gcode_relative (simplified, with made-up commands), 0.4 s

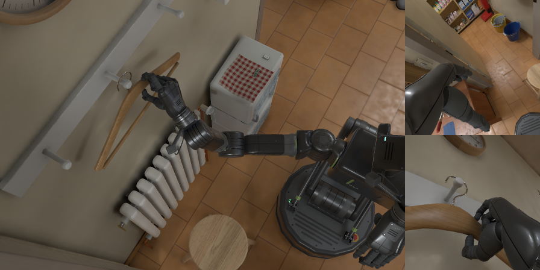R 317 -754 1466, -2 -100 -2, -31 -2 95, 21, tips 17 23 107, 17 72 108, 6 45 63, -10 43 56, -22 42 51. L 359 -27 1393, -9 0 -100, -100 0 9, 96, tips 15 12 123, 21 -106 124, 4 -106 125, -13 -107 122, -28 -104 102. Camera 661 -285 2447, -28 -22 -93, -52 85 -5

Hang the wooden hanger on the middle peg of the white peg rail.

T1 G91 G1 X0.3 Y-9.4 Z-12.4 A0.0 B0.0 C0.0 S5.5
